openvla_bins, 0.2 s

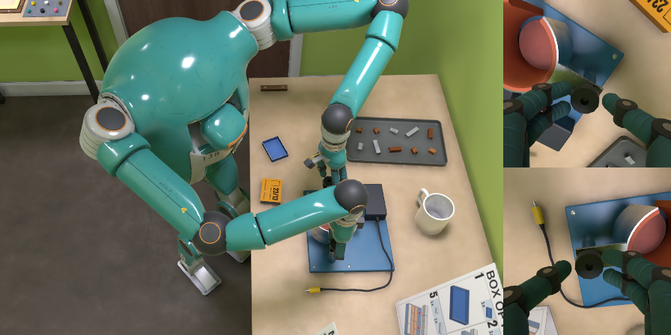R 211 189 1232, 2 55 84, 7 -84 55, 31, tips 0 -25 146, 12 23 146, -12 24 146. L 207 31 1338, 4 61 79, -47 -69 55, 31, tips 0 24 145, 12 -24 147, -12 -24 147. Base. Camera 1262, -2 -55 -84

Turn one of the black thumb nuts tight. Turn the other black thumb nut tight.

129 128 128 126 82 55 65 128 128 128 128 128 128 128 128 128 128 129 127 125 75 60 66 128 129 129 128 128 128 128 128 128 128 128 128
